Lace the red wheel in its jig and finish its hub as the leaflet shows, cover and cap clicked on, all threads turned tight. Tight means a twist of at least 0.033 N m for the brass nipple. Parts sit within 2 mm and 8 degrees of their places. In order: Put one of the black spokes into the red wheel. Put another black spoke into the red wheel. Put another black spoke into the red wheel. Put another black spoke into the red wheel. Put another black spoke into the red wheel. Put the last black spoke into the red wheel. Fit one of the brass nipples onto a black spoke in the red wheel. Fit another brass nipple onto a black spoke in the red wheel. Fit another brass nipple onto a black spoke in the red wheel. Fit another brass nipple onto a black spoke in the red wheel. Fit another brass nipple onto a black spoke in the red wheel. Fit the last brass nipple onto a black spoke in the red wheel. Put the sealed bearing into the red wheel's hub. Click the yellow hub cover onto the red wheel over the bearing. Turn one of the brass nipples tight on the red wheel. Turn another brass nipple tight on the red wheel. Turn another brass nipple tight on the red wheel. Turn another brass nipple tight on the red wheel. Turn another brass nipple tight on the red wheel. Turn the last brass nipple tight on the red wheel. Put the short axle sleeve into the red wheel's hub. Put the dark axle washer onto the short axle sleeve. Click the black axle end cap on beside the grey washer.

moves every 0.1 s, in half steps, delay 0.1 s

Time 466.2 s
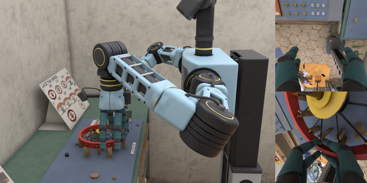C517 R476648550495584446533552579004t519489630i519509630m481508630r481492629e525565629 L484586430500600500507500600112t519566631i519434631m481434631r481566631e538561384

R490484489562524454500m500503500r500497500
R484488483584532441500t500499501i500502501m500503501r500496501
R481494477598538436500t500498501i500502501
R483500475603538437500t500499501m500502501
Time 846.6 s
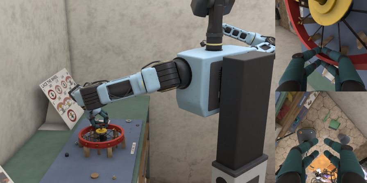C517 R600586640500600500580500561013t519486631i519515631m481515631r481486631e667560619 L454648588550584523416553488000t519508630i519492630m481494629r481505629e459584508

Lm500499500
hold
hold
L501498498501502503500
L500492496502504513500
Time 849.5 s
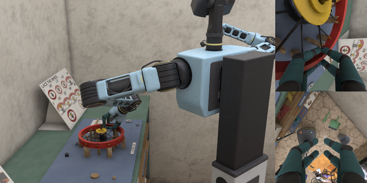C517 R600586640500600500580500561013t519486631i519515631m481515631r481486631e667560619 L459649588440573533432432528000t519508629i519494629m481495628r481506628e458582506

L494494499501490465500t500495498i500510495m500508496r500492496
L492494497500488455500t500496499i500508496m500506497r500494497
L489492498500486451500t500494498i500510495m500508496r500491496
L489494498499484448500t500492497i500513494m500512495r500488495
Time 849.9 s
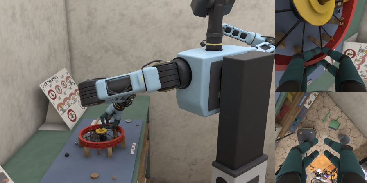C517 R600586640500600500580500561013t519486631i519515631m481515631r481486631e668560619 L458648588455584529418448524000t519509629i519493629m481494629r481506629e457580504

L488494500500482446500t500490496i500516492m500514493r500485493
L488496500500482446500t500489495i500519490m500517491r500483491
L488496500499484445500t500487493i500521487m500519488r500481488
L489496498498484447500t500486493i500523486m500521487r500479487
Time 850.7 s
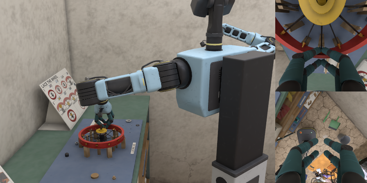C517 R600586640500600500580500561013t519486631i519515631m481515631r481486631e667560619 L456648588508597522400507505000t518508629i519493629m481495629r481505629e457578500

L489502498497484448500
L489502498495484447500
L489504498495484447500
L490504496496484450500
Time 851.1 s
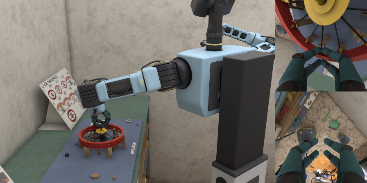C517 R600586640500600500580500561013t519486631i519515631m481515631r481486631e668560619 L455648588536591522408538494000t518508629i519493630m481495629r481505629e457580504

L492504497496486457500
L495502497496490469500t501488494i499524485m500520488r500480488
Lt501489495i499523486m500519489r500481489
L499502497500498493500t501488494i499525484m500521487r500480487
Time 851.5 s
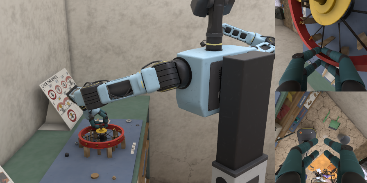C517 R599586640500600500580500561013t519486631i519515631m481515631r481486631e668560619 L454648588555580523421559486000t519507629i519492630m481495629r481505629e459584510

Lt500488494i499525484
Li499525484
Li499525484
Li499523486m500520488r500480488
Lt501493497i499518490m500514492r500486492
Lt501496499i498514493m500510495r500491495
Lt501498500i498510495m500507497r500494497
Lt500499500i498508496m500504498r500496498
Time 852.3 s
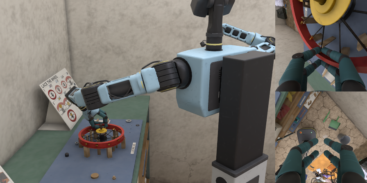C517 R600586640500600500580500561013t519486631i519515631m481515631r481486631e668560619 L454648588556579523421560486000t519508629i519492630m481495629r481506629e459585510

Lt500499500i498507497m500503499r500497499
Lt501500500i498506497m500502499r500498499
Li498505497m500501499
Li498505498r500499500
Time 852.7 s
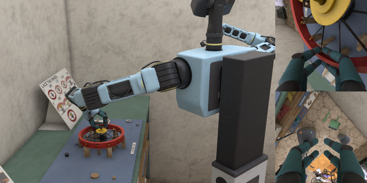C517 R600586640500600500580500561013t519486631i519515631m481515631r481486631e668560619 L454648588556579523421560486002t519510630i519491630m481494629r481507629e459585510

Lt499500500i498505498m500501500
Lt499501500i498504498m500500501r500500501
Li498504498
Li498504499
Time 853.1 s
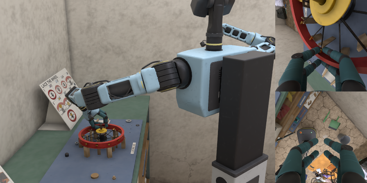C517 R600586640500600500580500561013t519486631i519515631m481515631r481486631e668560619 L454648588556579523421560486003t519510630i519491630m481493630r481507630e459585510

Lt500499500i500503499m500501499r500499499
L501498498501502506500t500497499i500505498m500503498r500497498
L504496498502508527500t500495499i500508497m500506497r500494497
L507492497506516551500t500498500i500506498m500503499r500497499
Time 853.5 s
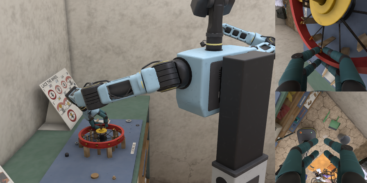C517 R600586640500600500580500561013t519486631i519515631m481515631r481486631e668560619 L454648588556580523421559486003t518510630i519491630m481493630r481507630e459585510

L511492497508520566500t500498499i500508497m500504498r500496498
L514492497508522566500t500496498i500511495m500507497r500493497
L511494497507516546500t500492496i500517491m500513493r500487493
L504496498503508521500i500516493r500488494
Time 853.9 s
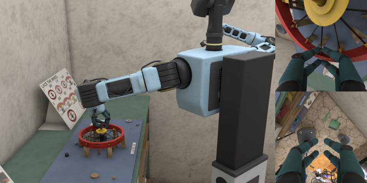C517 R600586640500600500580500561013t519486631i519515631m481515631r481486631e668560619 L455648588529593522405530497001t518509630i519491630m481494629r481507629e457580503

L499498497501500498500t500495498i500510495m500508496r500492496
L497500498498496485500i500510496
L494500499498492473500t500494497i500513494m500510495r500490495
L492502497496488465500t500492496i500516492m500513493r500487493
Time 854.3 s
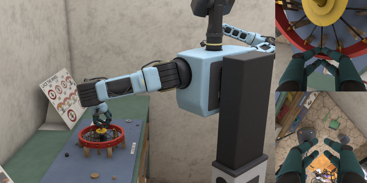C517 R600586640500600500580500561013t519486631i519515631m481515631r481486631e667560619 L455647588525594522403526499000t518508629i519492630m481494629r481506629e457580502

L492502497495486459500t500490496i500519490m500516492r500484492
L492502497495486459500t500489495i500521488m500518490r500482490
L492502497496490465500t500487494i500524486m500520488r500480488
L495502497498492473500t500487493i500525484m500521487r500479487
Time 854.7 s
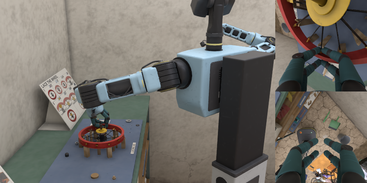C517 R600586640500600500580500561013t519486631i519515631m481515631r481486631e668560619 L454648588544587522412547490000t518507629i519492630m481495629r481506629e458582507

hold
L499500497500498493500i500526484
L499498497t501491496i500522487m500518490r500482490
Lt501496499i500515492m500510495r500490495
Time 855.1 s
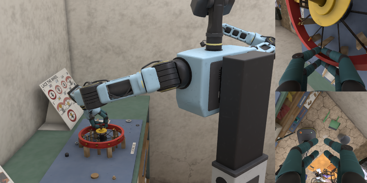C517 R600586640500600500580500561013t519486631i519515631m481515631r481486631e668560619 L454648587551583522417555488000t518507628i519492630m481495629r481505629e459584508

Lt501498500i500512494m500507497r500493497
Lt500495498i500515492m500511495r500489495
Lt500497498i500508496m500506497r500494497
Lt500499499i500501500m500501500r500499500
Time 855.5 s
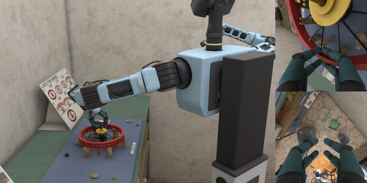C517 R600586640500600500580500561013t519486631i519515631m481515631r481486631e668560619 L454648588552583522417555488000t519508630i519492630m481495629r481506629e459583508

Li500501500
hold
Lr500498499
Lm500502499
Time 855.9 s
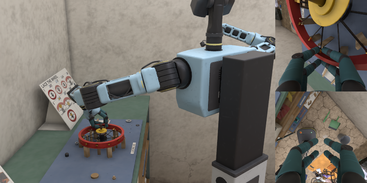C517 R599586640500600500580500561013t519486631i519515631m481515631r481486631e668560619 L454648587552583522417555488003t519508629i519490631m481493630r481507630e459584508

Lt500498500
Li500504499
Li500504498
Lt500498499i500505498
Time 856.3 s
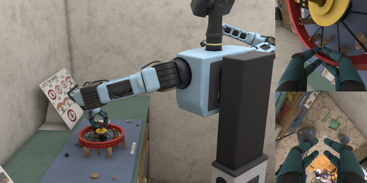C517 R599586640500600500580500561013t519486631i519515631m481515631r481486631e668560619 L454648587552583522417555488002t518508630i519490631m481493630r481507630e459583508

hold
L503498499t500497499i500506498
hold
Li500506497
Li500506497
Li500507497
Lt500496498i500507497
hold
Li500508497
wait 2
Lt500496498i500509496
L501498498502500501500
L504498498503502511500
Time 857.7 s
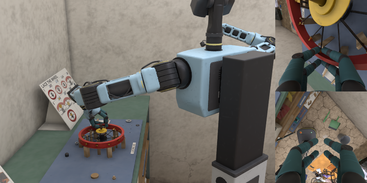C517 R599586640500600500580500561013t519486631i519515631m481515631r481486631e668560619 L454648588552583522417555488001t518508629i519491631m481493630r481507630e459583508

L506498499504506524500i500510496e494482480
L508496498505510534500t500495498
L508494498506512536500
L507494500505508526500i500510495
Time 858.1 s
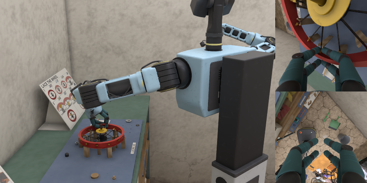C517 R599586639500600500580500561013t519486631i519515631m481515631r481486631e668560619 L454648588543588523411546491000t518508629i519491631m481493630r481507630e458581505

hold
hold
Lt500501501i500504498m500502501r500498501
Lt500504501i500500501
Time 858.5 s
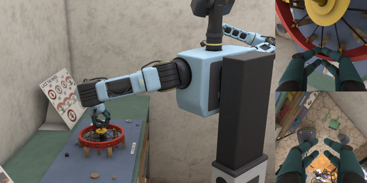C517 R599586639500600500580500561013t519486631i519515631m481515631r481486631e667560619 L455647588533592523406535495000t518508629i519492630m481493630r481507630e457579503

Lt500504502i500499501
L501500498t500499500i500503499m500503499r500497499
Lt500491497i500514494m500514493r500487493
Lt500483492i500524486m500524485r500477486
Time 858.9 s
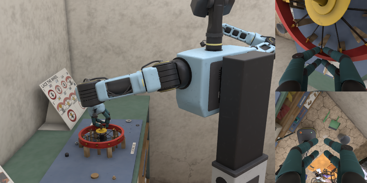C517 R599586640500600500580500561013t519486631i519515631m481515631r481486631e667560619 L455647588533591523406535495004t518511631i519491631m481493631r481507631e457579503

Lt500483491i500526484m500526483r500474483
L499500497499498494500
L498500496498496487500
L495502497497492475500
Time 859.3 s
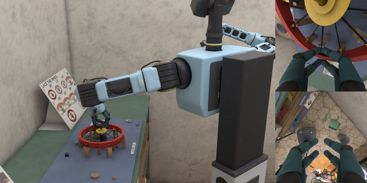C517 R599586640500600500580500561013t519486631i519515631m481515631r481486631e668560619 L455648588534591523407536495000t518508629i519493630m481495630r481505630e457580503

L495502497495490466500i500526484
L493504496495488459500
L495502497495488459500
L495504497496490465500
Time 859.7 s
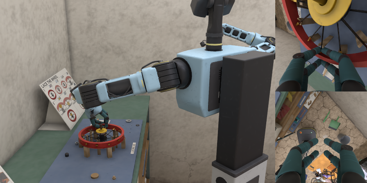C517 R599586640500600500580500561013t519486631i519515631m481515631r481486631e668560619 L454648588548585523415552489000t518507629i519493630m481495630r481505630e458582507

L497502498496492472500
L499502497499494483500
L499500497t501486493i500527482
hold
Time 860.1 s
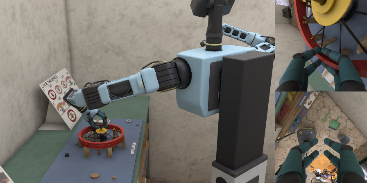C517 R599586640500600500580500561013t519486631i519515631m481515631r481486631e668560619 L454648588562575524427566483000t518507629i519492631m481495630r481505630e460585512

hold
hold
Lt500492497i500517491m500516492r500484492
Lt500499500i500503499m500503499r500497499
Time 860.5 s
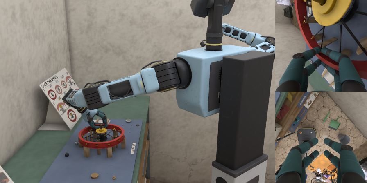C517 R600586640500600500580500561013t519486631i519515631m481515631r481486631e668560619 L454648588562574524427566483000t518507629i519492631m481495630r481506630e460585513

Lt500501500i500499500m500499500r500501500
hold
hold
hold
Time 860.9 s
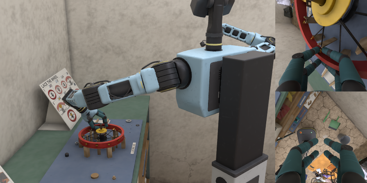C517 R599586640500600500580500561013t519486631i519515631m481515631r481486631e668560619 L454648588562574524427567483003t518509629i519490631m481493631r481508631e460585513

Li500502499
Lt500498499
hold
Li500503499
hold
Lt501500500i500501499m500499500r500501500
Lt500501500
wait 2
L494484494t500501499i500499499m500499499r500501499
L488468493t500506500i500493499m500492500r500507500
L483438489496498502500t501513501i500488499m500487500r500512500
